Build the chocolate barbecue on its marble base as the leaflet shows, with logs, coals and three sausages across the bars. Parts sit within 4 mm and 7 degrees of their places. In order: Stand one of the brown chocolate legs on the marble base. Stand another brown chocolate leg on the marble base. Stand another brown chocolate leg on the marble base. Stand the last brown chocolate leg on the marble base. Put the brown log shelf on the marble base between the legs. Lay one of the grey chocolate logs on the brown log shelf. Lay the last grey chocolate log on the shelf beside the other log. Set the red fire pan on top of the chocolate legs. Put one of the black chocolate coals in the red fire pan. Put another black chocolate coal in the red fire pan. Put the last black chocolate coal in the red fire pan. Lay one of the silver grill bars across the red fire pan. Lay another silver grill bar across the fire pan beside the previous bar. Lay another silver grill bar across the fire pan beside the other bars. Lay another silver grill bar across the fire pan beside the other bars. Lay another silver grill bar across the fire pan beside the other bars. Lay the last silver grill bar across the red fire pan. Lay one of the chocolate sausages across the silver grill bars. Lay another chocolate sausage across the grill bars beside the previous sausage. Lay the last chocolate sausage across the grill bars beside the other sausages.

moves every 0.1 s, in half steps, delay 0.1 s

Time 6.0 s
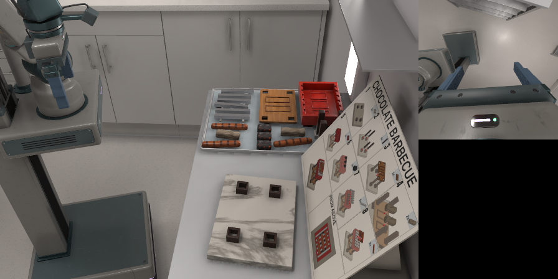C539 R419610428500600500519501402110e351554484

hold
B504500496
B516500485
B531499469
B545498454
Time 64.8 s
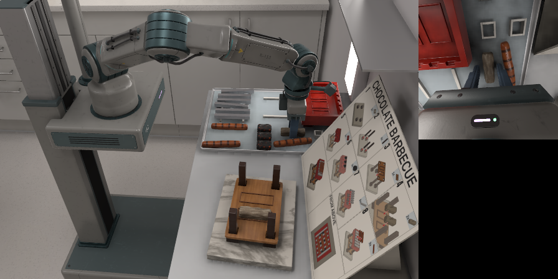C539 R550686480499600500489500401036e472595457

hold
hold
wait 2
R499484496
R495468489
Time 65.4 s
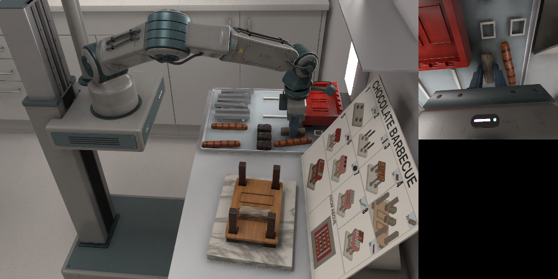C539 R550686480499600500488500401021e472595457

R483450463
R471444435500502500500
R461446415500504500500
R457450408
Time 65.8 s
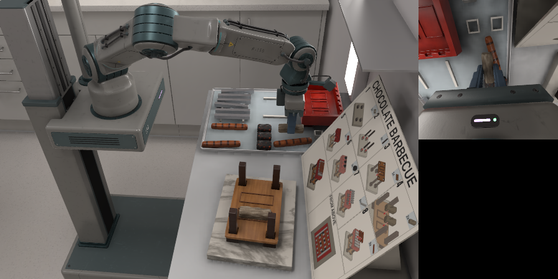C539 R546676471499600500487500401021e466591455

R456454404500502500500e442476479
R457456402500504500500
R455456402
R458456404498504501500
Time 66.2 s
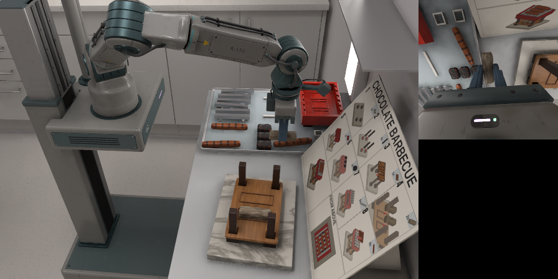C539 R536666449500600501485501401021e451585449

R455458402
R455460402500504500500
R455462402
R455468402500504500500
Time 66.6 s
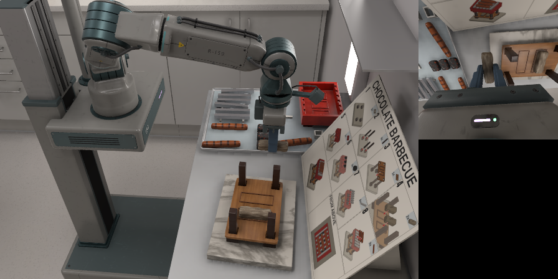C539 R528658431500600501483501401021e444584447

R457482402
R458498406499504502500
R470514432
R483522461500502500500
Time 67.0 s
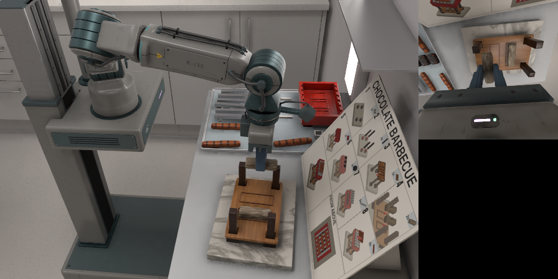C539 R519656412499600501481500402021e438587443

R494518485
hold
hold
R501500502
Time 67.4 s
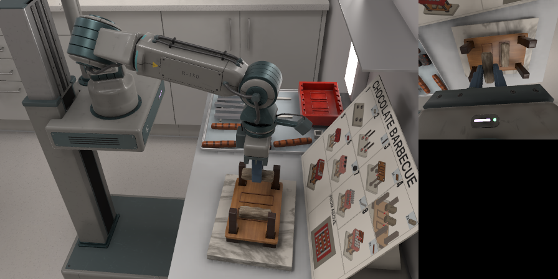C539 R517658409499600501480501402021e437589441

hold
hold
R500512500
R500528500
R500546500
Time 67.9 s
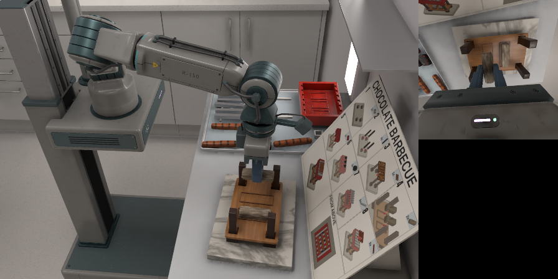C539 R518659409499600501480500402021e437590440

R499556502
R501556502
R500552500
R500540500
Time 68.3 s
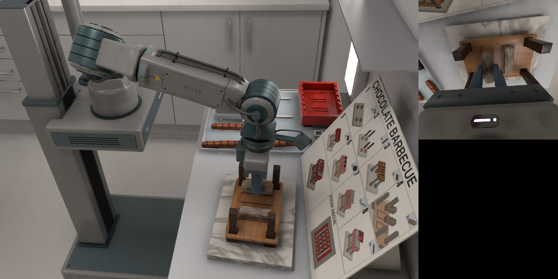C539 R517670409499600501480501402021e437594438

R500526500
R500512500
R501506502500500500510
hold
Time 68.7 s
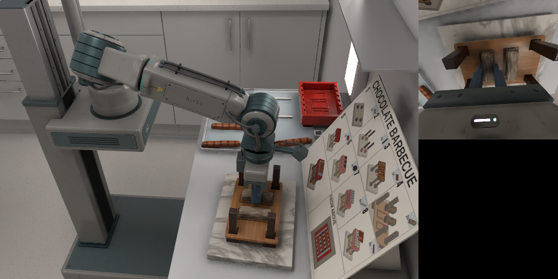C539 R517676409499600501480501402021e437596437

hold
hold
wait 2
R498484501
R499468504500498500500
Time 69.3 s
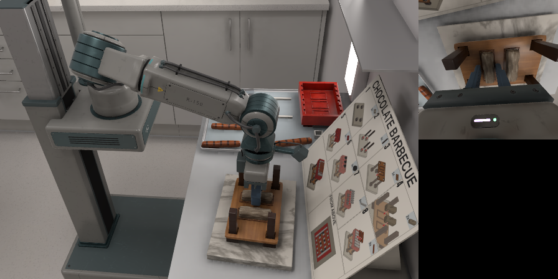C539 R517675409499600501480501402031e437596437

R503460524500486500500
R508464550500474500500
R509470576500466500500e493464521
R507478596500462500495
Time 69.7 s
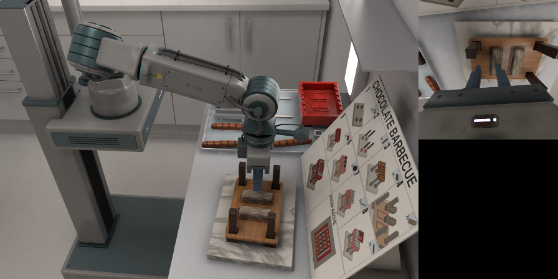C539 R518669416499600501492501400031e436592439

R503486603500464500500
R500492602500466500500
R501496591500464500500
R506496579500462500500
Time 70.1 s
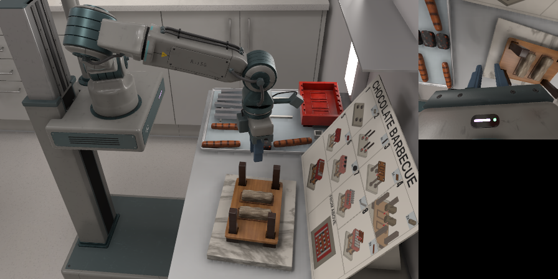C539 R519666437499600500518500402026e435585443

R510498572502462501500
R516498570502462501500
R520498569500462500500
R526496568500462500500
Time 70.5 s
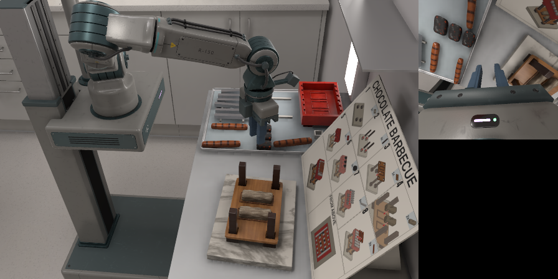C539 R522665453499600500547500412026e438584445

R529498565500464500500
R533498565502462499500
R539498564500462500500
R543498563500462500500
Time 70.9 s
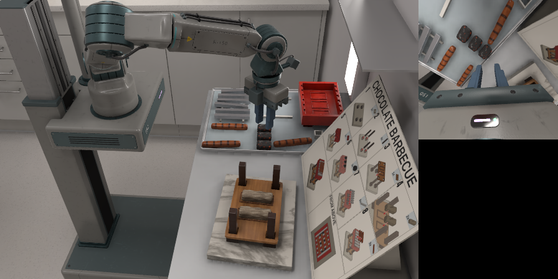C539 R528665465499600500567501425026e444585446

R550498565500462500500
R556498565502462499500
R563496569500464500500
R568498572500466500500
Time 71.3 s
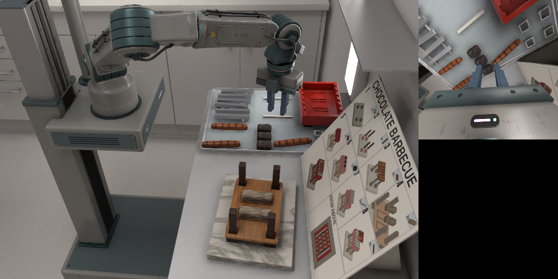C539 R539664478499600500584501446026e456588449

R572500577500466500500
R573504579499464498500
R565508575499464498500
R555512568499464498500
